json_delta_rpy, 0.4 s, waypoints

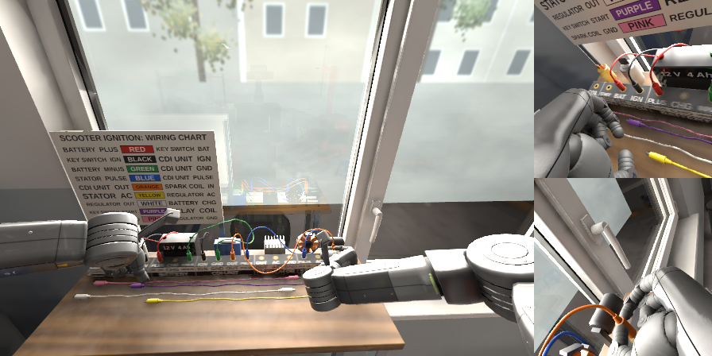R 612 -223 63, 90 7 -44, 7 -100 -1, 1, tips 19 35 106, 19 57 108, 7 45 63, -10 43 56, -22 41 51. L 484 287 118, 6 -6 -100, -71 -71 0, 6, tips 18 -32 107, 18 -63 108, 6 -43 74, -10 -40 66, -21 -39 59. Base. Camera 114 -2 547, 90 -3 -43, -3 -100 0

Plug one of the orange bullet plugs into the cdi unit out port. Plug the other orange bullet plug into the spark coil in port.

{"right": {"position": {"x": -2.8, "y": 1.5, "z": -2.7}, "rotation": {"roll": 0.0, "pitch": 0.1, "yaw": 0.0}, "grip": 0.00, "thumb": {"thumb_x": 1.1, "thumb_y": 18.5, "thumb_z": -10.4}, "index": {"index_x": 3.4, "index_y": -16.1, "index_z": -10.9}, "middle": {"middle_x": 0.0, "middle_y": -0.1, "middle_z": -0.4}, "ring": {"ring_x": -0.1, "ring_y": -0.2, "ring_z": 0.1}, "little": {"little_x": 0.8, "little_y": 0.0, "little_z": 0.6}}, "left": {"position": {"x": 0.1, "y": -0.1, "z": 0.1}, "grip": 0.07, "thumb": {"thumb_x": 0.1, "thumb_y": -0.2, "thumb_z": 0.0}, "index": {"index_x": -0.5, "index_y": -0.1, "index_z": -0.3}, "middle": {"middle_x": -0.1, "middle_y": -0.2, "middle_z": -0.1}, "little": {"little_x": -0.5, "little_y": -0.1, "little_z": -0.5}}}
